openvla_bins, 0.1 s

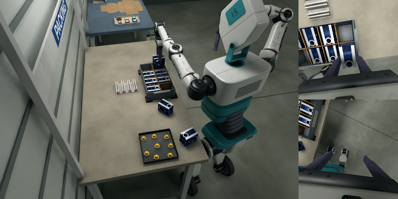R 503 -359 1374, 1 72 70, 90 -31 31, 128. L 78 -331 1605, 1 72 70, -19 -68 70, 55. Base. Camera 1038, -1 -72 -70

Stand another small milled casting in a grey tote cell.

128 128 128 128 128 128 255 128 134 134 128 128 128 89 128 128 128
